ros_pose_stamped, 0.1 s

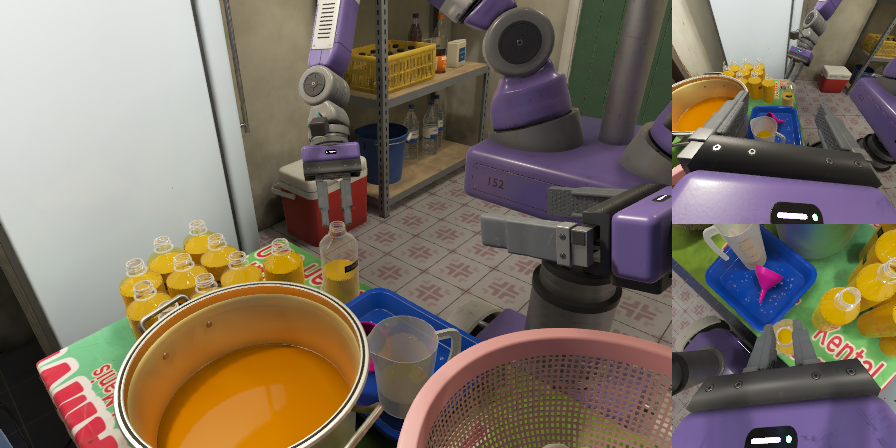R 403 -261 159, 38 46 -80, 77 -64 0, 26. L 471 87 317, -9 -96 -25, -99 12 -9, 94. Camera 858 252 539, -58 -65 -49, -72 69 -6
right_pose: {position: {x: 0.4029, y: -0.2605, z: 0.1590}, orientation: {x: -0.858, y: -0.404, z: -0.287, w: 0.134}}
right_gripper: {position: 0.0257}
left_pose: {position: {x: 0.4706, y: 0.0868, z: 0.3170}, orientation: {x: 0.506, y: -0.609, z: 0.431, w: 0.433}}
left_gripper: {position: 0.0940}

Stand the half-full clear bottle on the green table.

right_pose: {position: {x: 0.4032, y: -0.2602, z: 0.1571}, orientation: {x: -0.859, y: -0.402, z: -0.286, w: 0.134}}
right_gripper: {position: 0.0491}
left_pose: {position: {x: 0.4712, y: 0.0866, z: 0.3168}, orientation: {x: 0.506, y: -0.609, z: 0.431, w: 0.433}}
left_gripper: {position: 0.0860}
